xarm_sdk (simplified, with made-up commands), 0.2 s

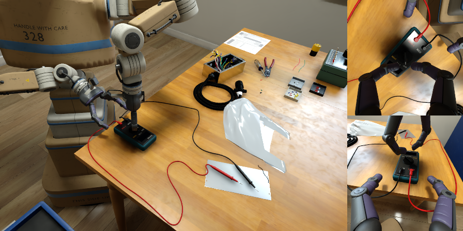R 336 208 50, 54 71 -44, 80 -61 0, 104, tips 0 -61 146, 0 60 147. L 398 273 65, 0 0 -100, -100 1 0, 22, tips 0 20 130, 0 -19 131. Camera 993 266 647, -72 18 -67, 17 98 7
right.set_servo_cartesian([336.4, 207.7, 49.7, -179.7, -63.8, 52.4])
right.set_gripper_position(698)
right.move_thumb(0.0, -60.5, 146.2)
right.move_index(0.0, 59.7, 146.9)
left.set_servo_cartesian([398.1, 272.9, 64.8, -180.0, -0.1, -90.4])
left.set_gripper_position(149)
left.move_thumb(0.0, 19.8, 130.3)
left.move_index(0.0, -18.9, 130.7)

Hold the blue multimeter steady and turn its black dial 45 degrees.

right.set_servo_cartesian([336.5, 207.8, 49.8, -179.8, -63.7, 52.6])
right.set_gripper_position(699)
right.move_thumb(0.0, -60.6, 146.1)
right.move_index(0.0, 60.0, 146.9)
left.set_servo_cartesian([397.5, 273.5, 63.9, -180.0, -0.1, -90.4])
left.set_gripper_position(148)
left.move_thumb(0.0, 19.7, 130.3)
left.move_index(0.0, -19.0, 130.7)
